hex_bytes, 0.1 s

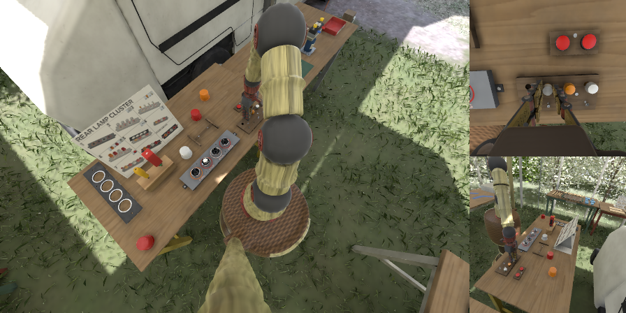R 82 845 633, 0 100 0, 64 1 77, 23. Base. Camera 895, 0 92 39, 100 0 0

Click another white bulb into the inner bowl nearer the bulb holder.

8028037D7800800800FF8800800800
